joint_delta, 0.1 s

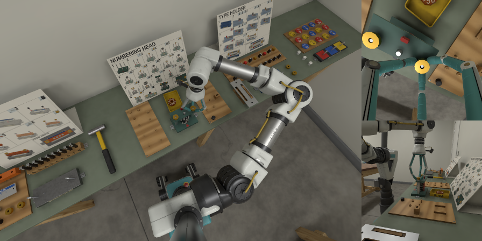R joints 126 58 -101 111 -71 97 -44, 451 -211 126, 0 0 -100, 12 -99 0, 24, tips 0 -18 199, 16 9 199, -16 10 200. Torso joints 251. Camera 142 -28 869, 34 -12 -93, -35 -94 0

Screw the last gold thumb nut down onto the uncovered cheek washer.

R533497463503507484856485t500508498i489495497m509493497 T499
